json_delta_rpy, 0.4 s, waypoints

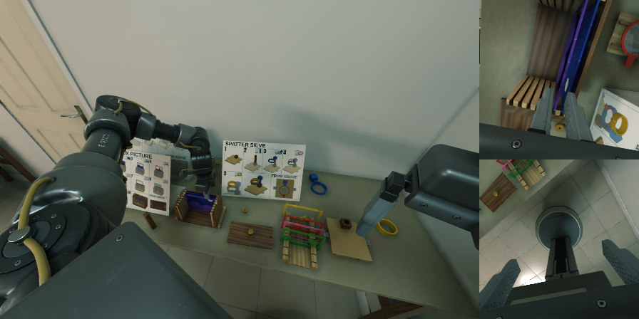R 309 -73 567, 0 0 -100, 0 -100 0, 110. L 445 456 149, 0 0 -100, 90 43 0, 16. Base. Head 36 40. Camera 120 50 778, 62 44 -65, 58 -81 0

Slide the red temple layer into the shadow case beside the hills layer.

{"right": {"position": {"x": -0.4, "y": -0.8, "z": 0.0}}, "left": {"position": {"x": 28.7, "y": -72.7, "z": 26.3}, "rotation": {"roll": 0.1, "pitch": -0.1, "yaw": 35.8}}}
